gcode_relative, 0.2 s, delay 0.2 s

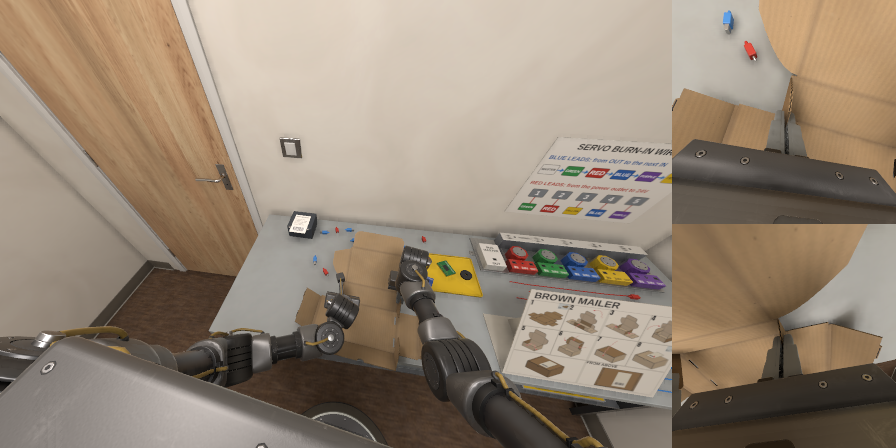R 548 -109 867, -16 0 -99, 3 -100 0, 2. L 509 99 860, 58 13 -80, 11 -99 -9, 2. Base. Camera 128 21 1641, 68 18 -71, 26 -97 0

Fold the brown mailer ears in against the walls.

T1 G91 G1 X0.0 Y0.0 Z0.0 A0.0 B0.0 C0.0 S0.2
T2 G91 G1 X0.3 Y-0.3 Z-0.1 A-0.1 B-0.1 C-0.1 S34.2
